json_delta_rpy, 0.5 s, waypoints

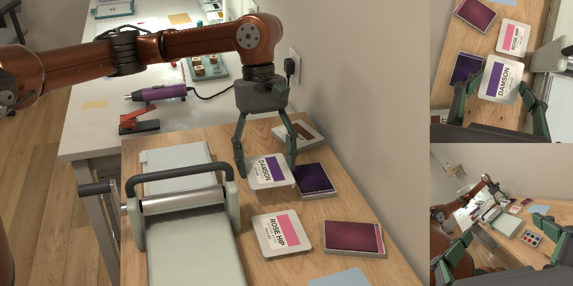R 512 49 299, -21 92 -34, 97 15 -19, 138. L 398 594 66, 22 -23 -95, -72 -69 0, 89. Camera 744 -18 627, -50 64 -58, 82 57 -7

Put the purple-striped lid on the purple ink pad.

{"right": {"position": {"x": 0.0, "y": -0.1, "z": 0.0}}, "left": {"position": {"x": 47.5, "y": 52.5, "z": -9.8}, "rotation": {"roll": 2.4, "pitch": -2.2, "yaw": -0.1}, "grip": 0.57}}
